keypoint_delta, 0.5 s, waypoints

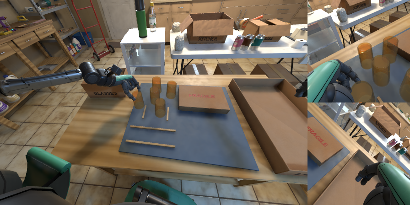R 452 269 211, 0 100 0, -4 0 100, 60, tips 15 9 124, 23 84 125, 7 85 125, -10 40 66, -21 39 60. L -108 379 390, 39 91 -14, -34 0 -94, 28, tips 15 -17 125, 15 -75 126, 6 -44 69, -10 -40 62, -20 -39 56. Base. Head 20 40. Camera 474, -4 75 66, 100 6 0

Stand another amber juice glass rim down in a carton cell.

R500500500500500496500500505t500500500i500500500m500500500r500500500l500500501 L499480501506500513496500485t501489499i501510498m500500495r500500496l500499496 B500500500
